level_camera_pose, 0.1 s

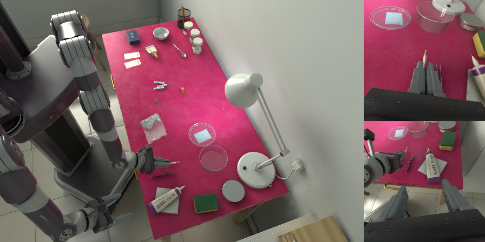R -183 949 224, 63 65 43, 56 1 -83, 70. L -37 1076 443, 83 54 16, 19 0 -98, 7. Camera 1113, 3 85 52, 100 -3 0
R454737306563565543556501417070 L491769361583554516519500402007

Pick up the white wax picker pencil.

L495764366581556517520501402008
